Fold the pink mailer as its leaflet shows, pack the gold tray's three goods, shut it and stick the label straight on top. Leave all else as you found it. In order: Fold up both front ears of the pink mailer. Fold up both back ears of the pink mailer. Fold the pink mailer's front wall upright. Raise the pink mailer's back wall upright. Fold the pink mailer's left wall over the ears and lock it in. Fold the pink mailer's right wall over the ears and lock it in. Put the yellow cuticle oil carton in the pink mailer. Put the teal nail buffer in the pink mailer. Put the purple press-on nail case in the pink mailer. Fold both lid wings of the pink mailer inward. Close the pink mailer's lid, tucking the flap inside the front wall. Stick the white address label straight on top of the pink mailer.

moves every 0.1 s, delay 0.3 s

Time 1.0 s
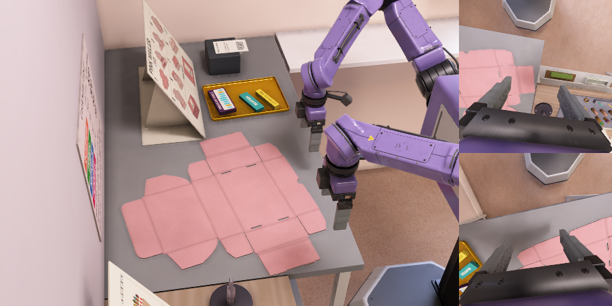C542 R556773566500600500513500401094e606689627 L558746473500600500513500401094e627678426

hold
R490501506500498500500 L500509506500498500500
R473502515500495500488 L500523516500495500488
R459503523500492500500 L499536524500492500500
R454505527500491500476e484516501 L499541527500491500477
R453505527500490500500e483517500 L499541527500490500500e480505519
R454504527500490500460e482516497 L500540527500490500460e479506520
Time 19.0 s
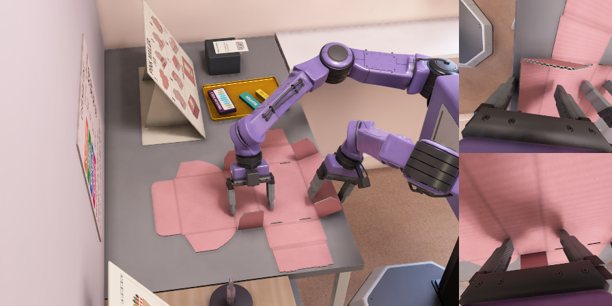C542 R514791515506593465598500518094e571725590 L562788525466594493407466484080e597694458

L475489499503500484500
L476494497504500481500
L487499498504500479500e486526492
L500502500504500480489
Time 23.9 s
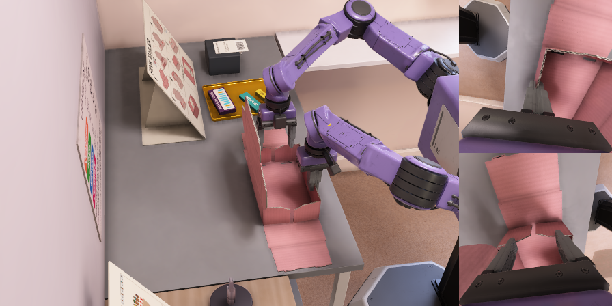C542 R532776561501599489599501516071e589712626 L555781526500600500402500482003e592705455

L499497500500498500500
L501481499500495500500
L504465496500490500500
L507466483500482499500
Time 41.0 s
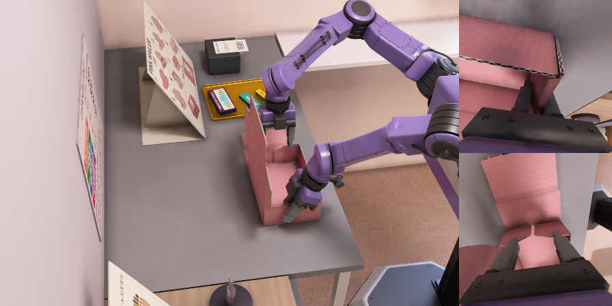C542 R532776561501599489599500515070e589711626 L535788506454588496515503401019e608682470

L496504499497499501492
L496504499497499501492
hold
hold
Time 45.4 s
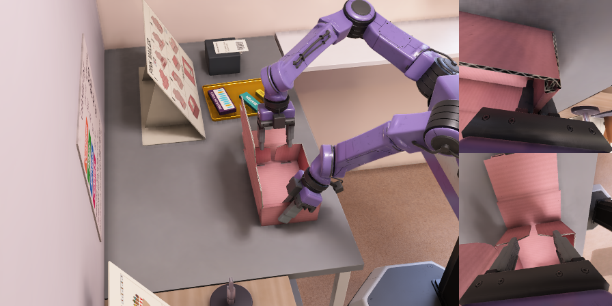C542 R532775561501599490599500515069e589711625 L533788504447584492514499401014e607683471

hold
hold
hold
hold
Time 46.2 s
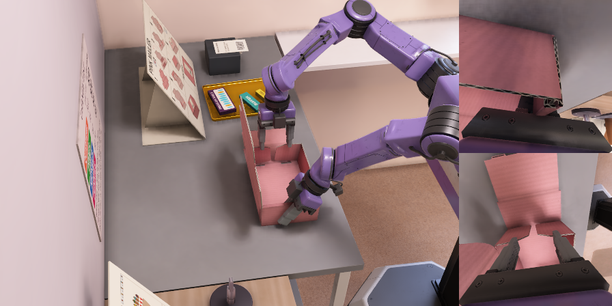C542 R531776561501599490599501515068e589711625 L533790504447584492514500401014e605685469

hold
L496514499
hold
hold
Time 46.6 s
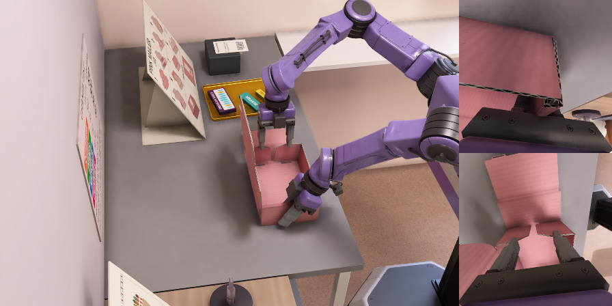C542 R531776561501599490599501515069e589711626 L533791505449586493514500401022e605685468

hold
hold
R500510499 L495510500499500505500
R500511499500500499486 L495506500
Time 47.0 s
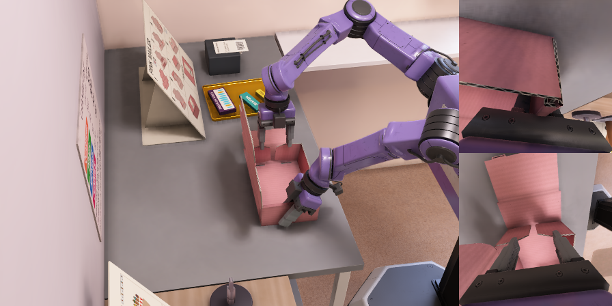C542 R531776561501599490599501515069e589711626 L533791505449586493514500401022e605685467

L495503501
R500511499 L495501501
R500509499 L496501501
hold
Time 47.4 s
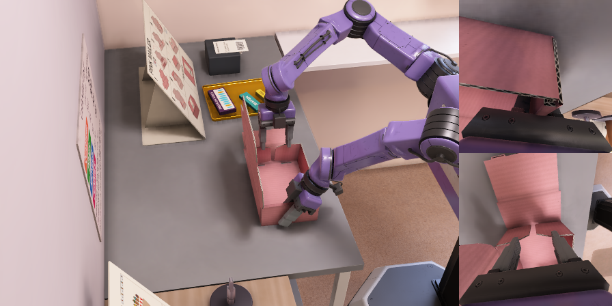C542 R532776561501599490599500515054e589711626 L533790505449586493514500401022e605685468

hold
hold
hold
hold
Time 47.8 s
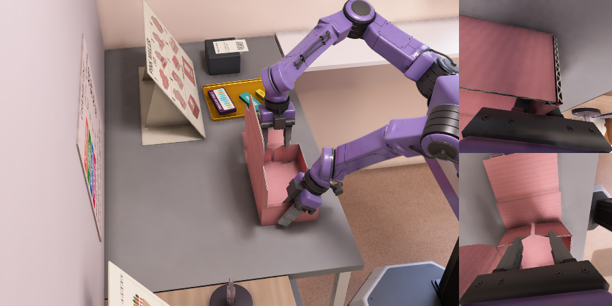C542 R532776561501599490599500515054e589711626 L533790505447584492514500401022e606684469

L497504501500500500489
hold
hold
hold
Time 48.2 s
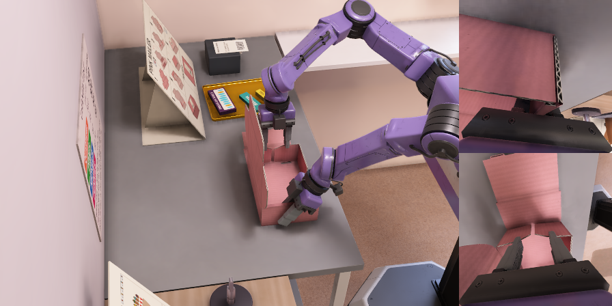C542 R532776561501599490599500515054e589711626 L533790505446584493514500401016e606684469

R499503499 L497503501
R497494499 L496503501500500501496
R497489502500508500500 L497503498
R499490508502519499500e505494503 L499503493500499501500
R503496513504529499495 L501503485
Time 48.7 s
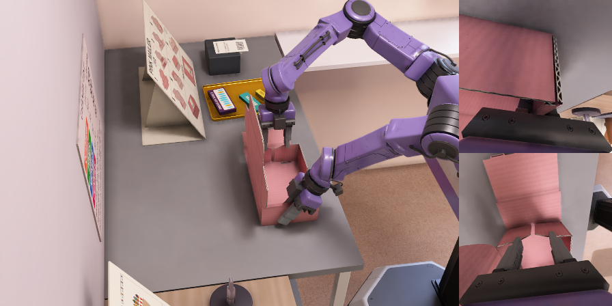C542 R532776561502599490599500515054e589711625 L533790504447584492514500401014e606684469

R504501513504533498500 L502503479e503495492
R503503510504534498490 L503503474
R502505507504534498500 L504503472500499501500
R500508504503533498491 L504503470
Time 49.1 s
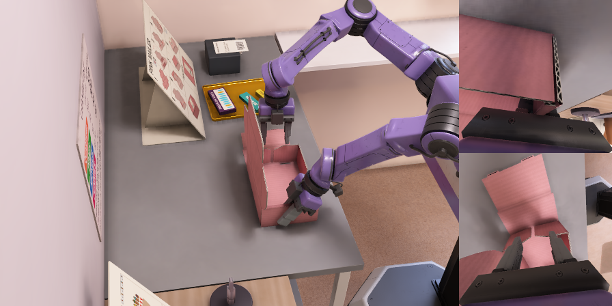C542 R532773565500600493599499490050e592708627 L533790502446584492515500401013e607683468

R497512502502533499500e498495495 L504503469
R494514501502533499493e495497493 L504503469499499501500
R493516501502534499500e494498492 L504503469e505495488
R492516502501534500493 L504503470
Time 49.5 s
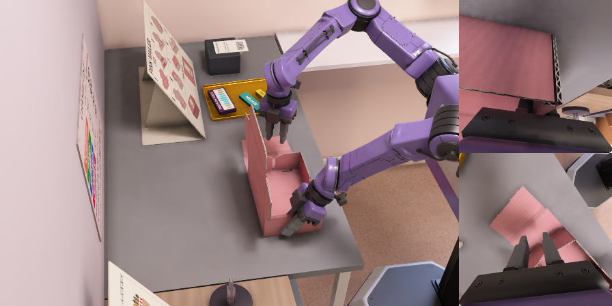C542 R532775568500600496586498449030e592705625 L535790492447584492516501401013e609680463

R492516503501534500500 L504503472
R491515506501534500484 L503503474500499501500
R491516509501534499500 L502503478
R492513509501527500500e496501496 L501503483
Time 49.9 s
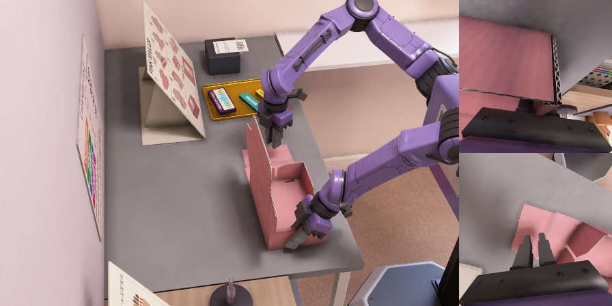C542 R530781568500600498556499417016e590704622 L537790482447584491517500402013e612678458

R495508505501515500500
hold
R500500500500501500500
hold
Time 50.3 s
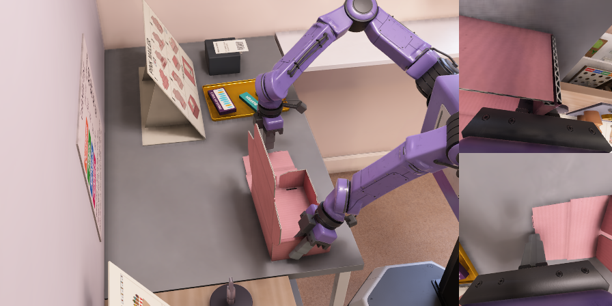C542 R527786571500600500520500402000e589703620 L538790476447584491519501402014e613677456

hold
L499503498
hold
hold
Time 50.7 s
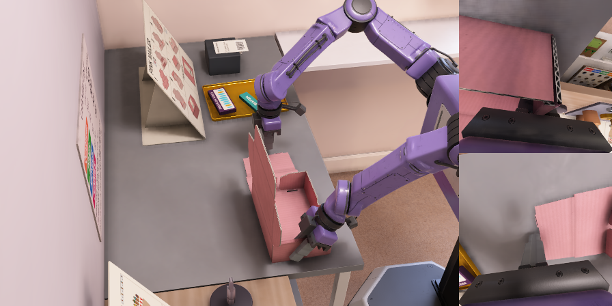C542 R527787572500600500518500402000e589703620 L538790475447584490519501402013e613677456

hold
hold
R499501498
hold
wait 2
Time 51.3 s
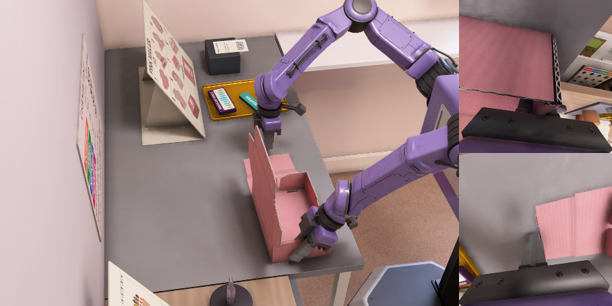C542 R527787572500600500518500402000e589703620 L538790475447584490519500402013e613677456

R496511500500499500500
R494521500
R495522499
R498513497
R500505495
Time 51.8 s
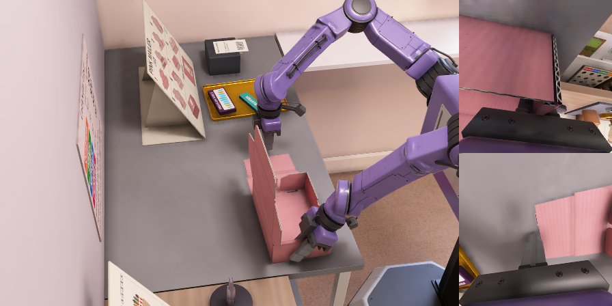C542 R526789571500600500519500402000e587705619 L538790475447584490518500402013e613677456

R500501494
R500499495
R500496495
R500489495
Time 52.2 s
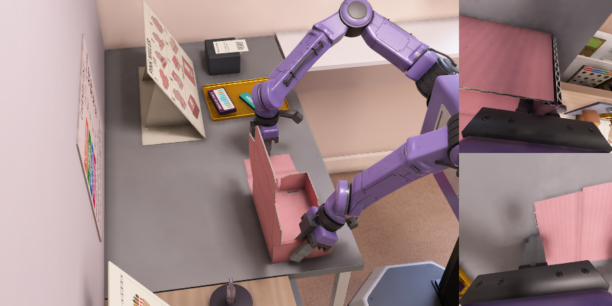C542 R525793571500600500519500402000e586706618 L538790475447584490518500402013e613677456

R501483494
R501479491e504493500
R502477488e503493499
R502477484
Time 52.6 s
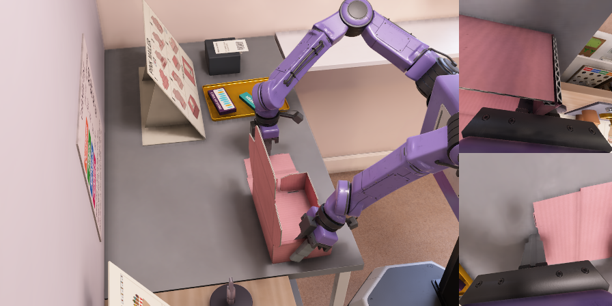C542 R525791570500600501519501402000e587704618 L539790475447584490518500402013e613677456

R503479483
R502485484 L498502500500500501500
R501492491
R498507506
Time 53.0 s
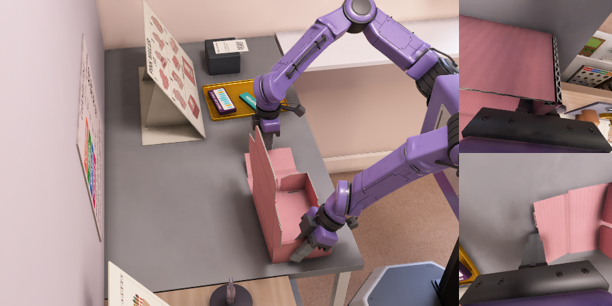C542 R526783567500600501519501402000e588701616 L539790475447584490518500402013e613677456

R496522520
R496534520495500499500
R498537512491500498500e499526518
R499526504492500499500
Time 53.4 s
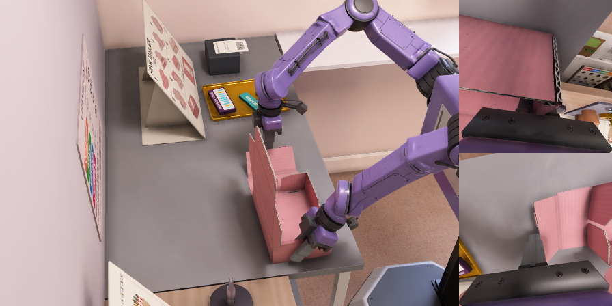C542 R526781566500600500519500402000e588701617 L539790475447584490518500402013e613677456

hold
R499502500
hold
hold
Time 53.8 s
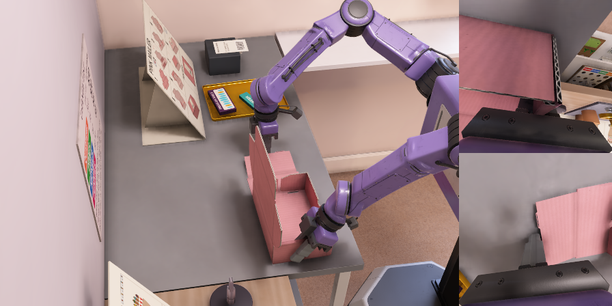C542 R525793571501600492519492402000e587708622 L539790475447584490518500402013e613677456

hold
hold
hold
R501499496494500499500
R503496492488500497500
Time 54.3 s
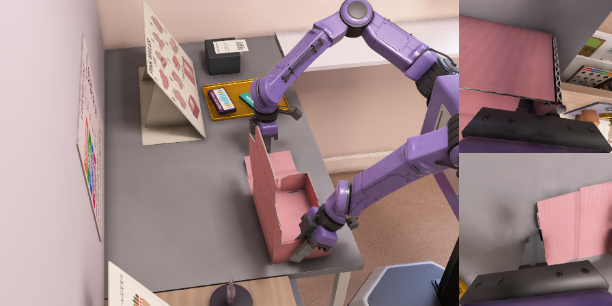C542 R525793571501600492519492402000e588708622 L539790475447584490518500402013e613677456

R503491490483500496500
R502484488481500496500
R503480482480500497500
R504476476480500497500
R505469469481500497500
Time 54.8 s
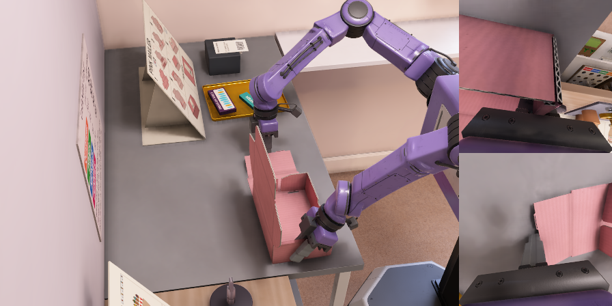C542 R526790569505597477518476405000e590711627 L539790475447584490518500402013e613677456

R505461466484500497500e502500502
R506461464490499498500e499494496
R506468464496499499510e495490490
R507479462e492488485
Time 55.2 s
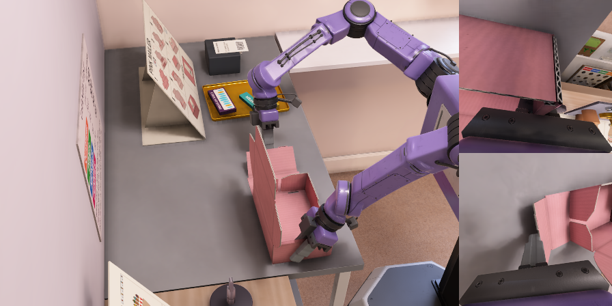C542 R528780560508588454516453413000e592713630 L539790474447584490518500402013e613677456

R507489460500500500533e490491484
R507502460498500499500
R507513461496500499533
R506522462495500499500
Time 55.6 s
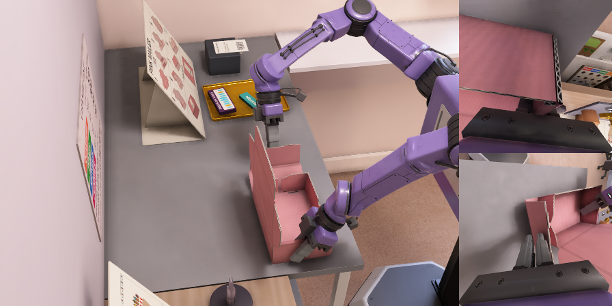C542 R530769547510585449516448416025e590709625 L539790474447584490518500402013e613677456

R506524464497500500516
R503521472504502503500
R500517481512503508490
R497513490516504511500
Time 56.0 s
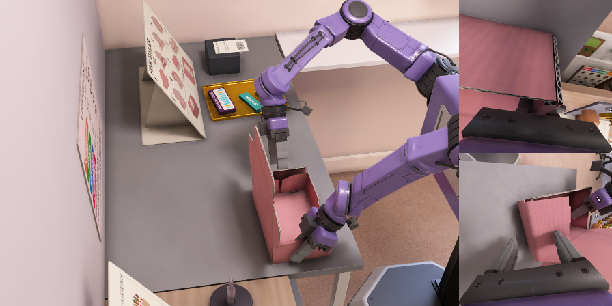C542 R533773532510583445516444419085e585710619 L539790474447584490518500402013e613677456

R496514497518504512485
R494515501517504513500e501476476
R493517503516504515493
R493517503515503515500
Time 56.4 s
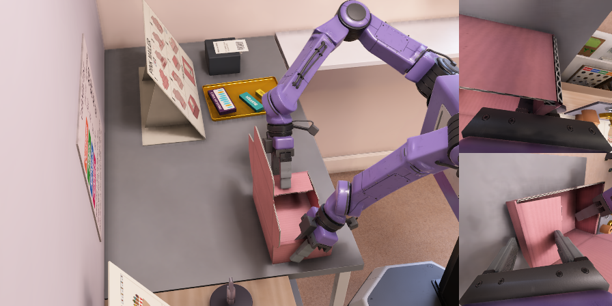C542 R534779526500590456517457411062e584702610 L539790474447584490518500402013e613677456

R493517503516502514493
R494516503518502512500
R494514504518501510493
R495509505512501507500
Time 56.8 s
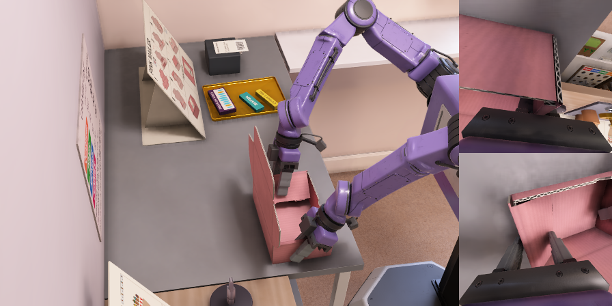C542 R532785526481595475519479404047e585694600 L539790474447584490518500402013e613677456

R496504506506500505478
R496501507501500506500
R496501506500500509490e507491495
R494501506501501512490
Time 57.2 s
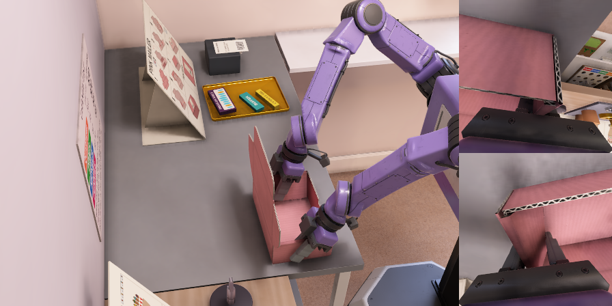C542 R530789528469595493519499402030e586688588 L539790474447584490518500402013e613677456

R493500505502501513490
R493500504502501513490
R494500503502501512490
R495500503502501509491
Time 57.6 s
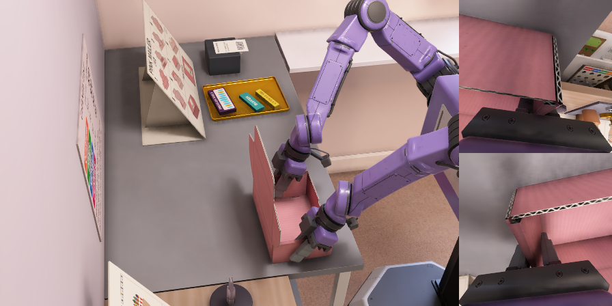C542 R529788529461591489519497402022e589685588 L538790474447584490518500402013e613677456

R496501502502501506491
R497501502502501503492
R497501502502500502492
hold
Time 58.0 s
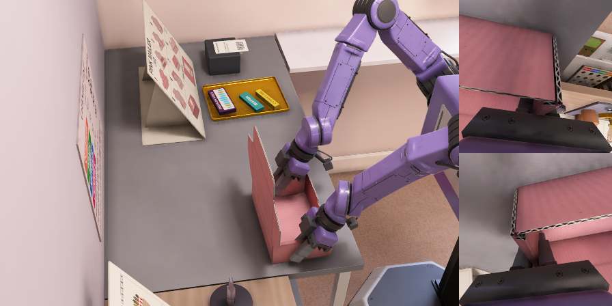C542 R528787529451587488519498402016e592681583 L538790474447584490519500402013e613677456

hold
hold
R497501501504500503500
R497501500506500504500
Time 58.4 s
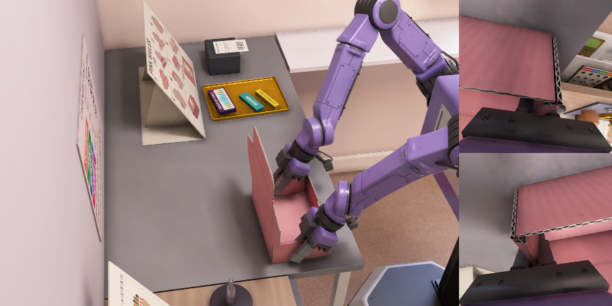C542 R528787529450586489519498402015e592681583 L538790474447584490519500402013e613677456

R497506499504500504500
R497512499502500504505
R497520499501500504500
R498526499500501503500
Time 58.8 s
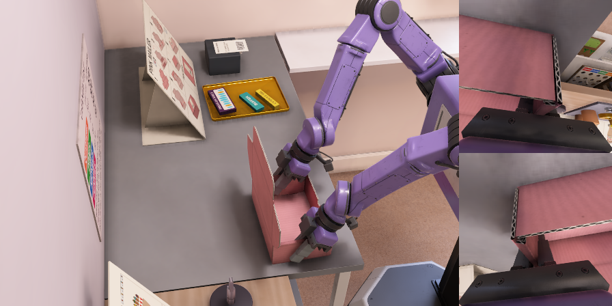C542 R528787530449586490519500402015e593681581 L538790474447584490519500402013e613677456

R499527499
R499526499501501499505
R499523499501500499504
hold
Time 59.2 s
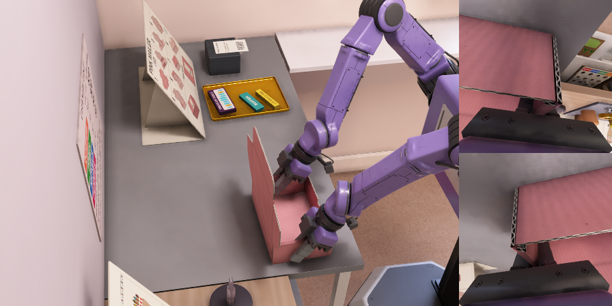C542 R528788529445583490519500402016e593680577 L539790474447584490519500402013e612677456

hold
R498520499
hold
hold
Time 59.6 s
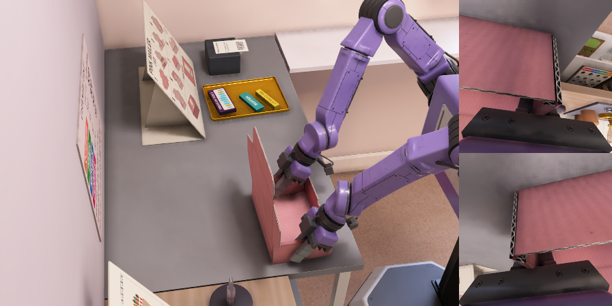C542 R528789529446584490519500402015e593681577 L539790474447584490519500402013e612677456

R498520499501500500508 L498502501500501501508
R498519499
R497518499501501501508
R497517499
hold
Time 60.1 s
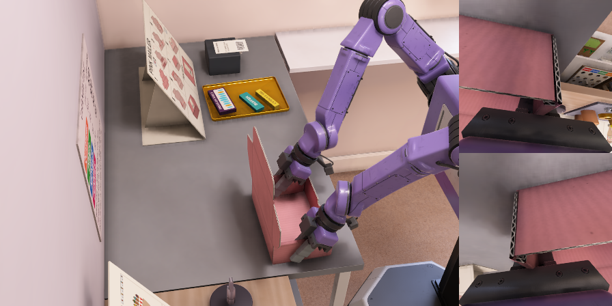C542 R528790530447584490519500402016e593681577 L539790474447584490519500402014e612677456

R497516499502499503500
hold
hold
hold
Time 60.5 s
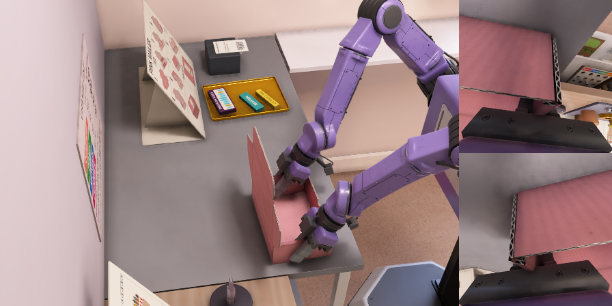C542 R528790530448585489518498402016e593681577 L539790474447584490519500402014e612677456

R497516500503499503510 L497502502500501501506
R497516500503499503507
R497514500
R497505499504499502500e498503496
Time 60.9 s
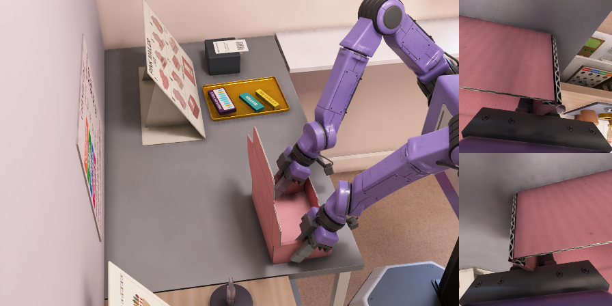C542 R528790529448585489518498402018e593681577 L539790474447584490519500402014e613677456

R497496499505499502478
R497494498505499503500
hold
hold
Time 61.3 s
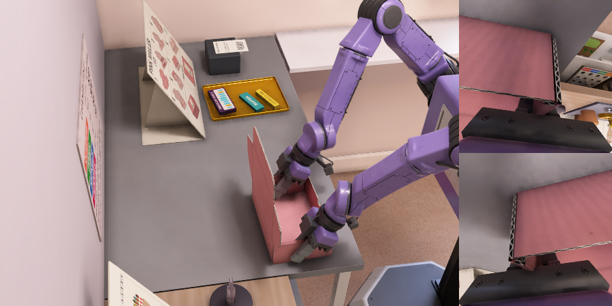C542 R529790530450586490518500402015e592681579 L539790474447584490519500402014e613677456

L498503501
hold
R497499498501500502500
hold
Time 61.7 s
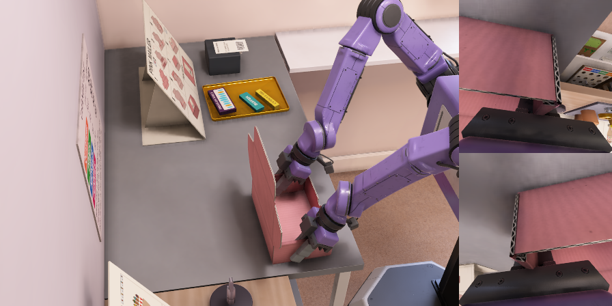C542 R529789530449586492519502402014e593681578 L539789474446584490519500402014e613677456

hold
hold
R497505498500500503507 L498503502499501501507
R497510498499500504500
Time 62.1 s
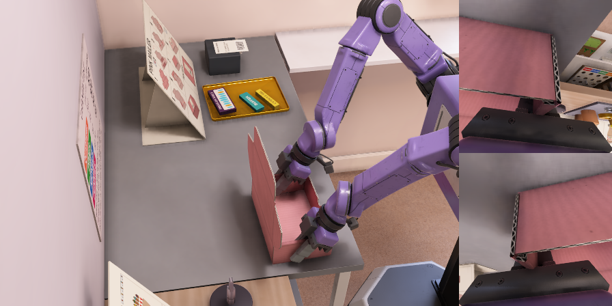C542 R528789530449586492519503402013e593681579 L539790474447584490519500402014e613677456

R497515498498501503500
R498517498499501503507
R498518498 L497503502501501501500
R498517498500499503500 L497502502
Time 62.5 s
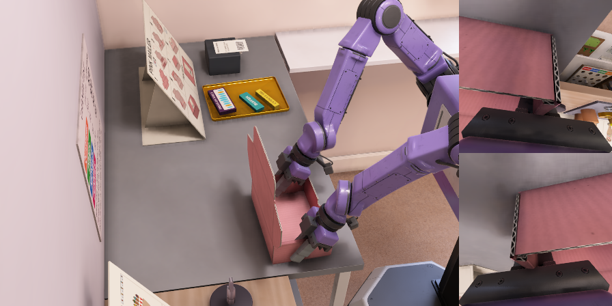C542 R528790530448585491519501402014e593681577 L539790474447584489519499402014e613677456

hold
hold
hold
hold
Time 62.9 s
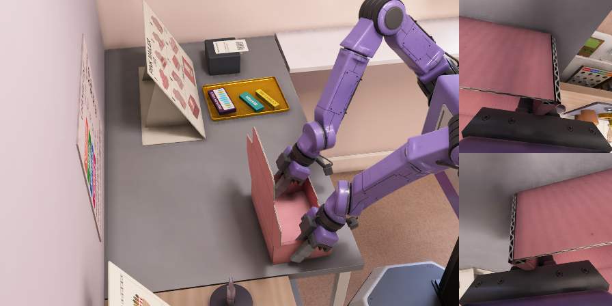C542 R528790529448585489518499402014e593681576 L539790474448585490519500402014e612677456

hold
R499516499 L496508502
R499515500501500502516 L496512502500501501516
R499514499 L496513502
